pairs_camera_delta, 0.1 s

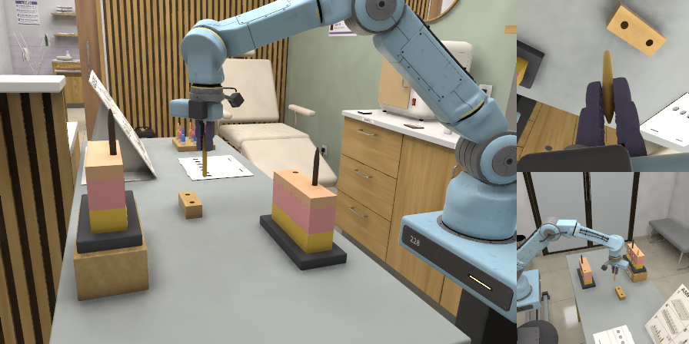R -106 -57 839, -4 95 30, -91 -16 39, 9. Camera 360, 3 -95 -30

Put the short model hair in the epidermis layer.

position x=+49 y=-13 z=-17 rotation rx=+0.0 ry=+0.0 rz=-0.2 grip=-2
